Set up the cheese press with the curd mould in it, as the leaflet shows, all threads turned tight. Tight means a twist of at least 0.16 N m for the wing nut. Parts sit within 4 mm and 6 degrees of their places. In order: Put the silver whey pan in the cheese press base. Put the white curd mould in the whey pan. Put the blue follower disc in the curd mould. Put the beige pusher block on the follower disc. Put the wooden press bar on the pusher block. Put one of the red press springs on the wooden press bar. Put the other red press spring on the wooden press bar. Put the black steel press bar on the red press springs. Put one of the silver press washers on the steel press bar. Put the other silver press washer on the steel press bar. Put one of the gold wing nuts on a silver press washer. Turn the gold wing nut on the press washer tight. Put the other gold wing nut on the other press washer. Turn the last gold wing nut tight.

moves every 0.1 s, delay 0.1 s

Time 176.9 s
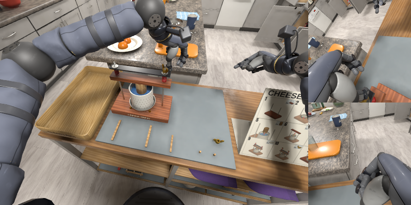C551 R591581363442572538555500583000t521544580i517547624m506543575r490540566l478539560e625594261 L525575355500600500425500434036t516476624i524425625m506424625r490460566l479461559e432545317 E502551

L481500501500498500500t501506501
L483500507500498500500t499506500
L486500512500497500500t497506500
L491501516500497500500t496505500
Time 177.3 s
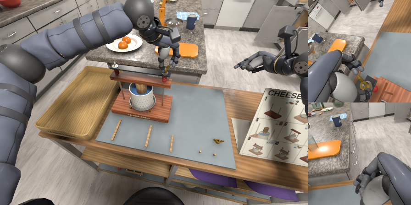C551 R591581363442572538555500583000t521544580i517547624m506543575r490540566l478539560e626594261 L518575356500600500428500431041t519480624i524425625m506424625r490460566l479461559e426546315 E502551

L497501519500498500500t495504500
L504500518500498500500t495501500
L510500515500498500500t495499500
L514500510500498500500t496496500
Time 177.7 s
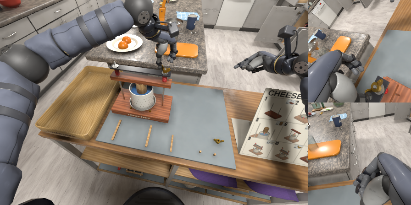C551 R591581363442572538555500583000t521544580i517547624m506543575r490540566l478539560e626594261 L517575364500600500430500428047t516487625i524425625m506424625r490460566l479461559e428546316 E502551

L517500504500497500500t497495500
L517500497t499493499
L516500492501498500500t501492499
L512500487501497500500t504492499
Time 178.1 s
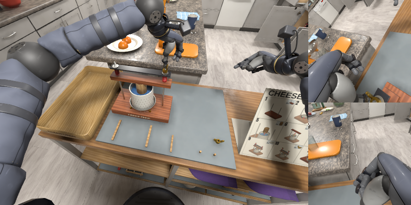C551 R591581363442572538555500583000t521544580i517547624m506543575r490540566l478539560e626594261 L524575365500600500433499426046t510485624i524425625m506424625r490460566l479461559e435545317 E502551

L507499483500497500500t505494500
L500499481500498500500t506497500e492496498
L494500482500497500500t506500501e487495497
L487501486t506503501
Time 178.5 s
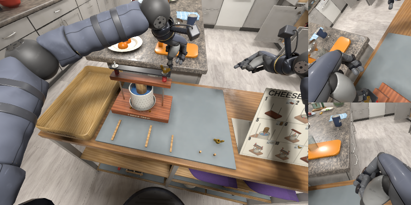C551 R591581363442572538555500583000t521544580i517547624m506543575r490540566l478539560e625594261 L525575358500600500436500423036t513476623i524425625m506424625r490460566l479461559e434544317 E502551

L483501491500497500500t504505501
L481500499500497500500t502507501
L482500505499498500500t499507501
L485500511499498500500t498506501
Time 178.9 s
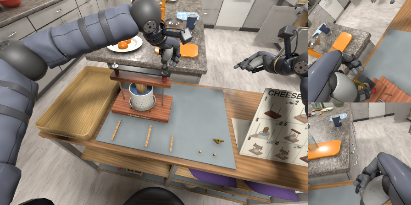C551 R591581363442572538555500583000t521544580i517547624m506543575r490540566l478539560e626594261 L519575356500600500439500421039t520479624i524425625m506424625r490460566l479461559e428544316 E502551

L489500516500497500500t496505500
L495500518500497500500t495504500
L501500518500498500500t494502500
L508500515501498500500t495499500
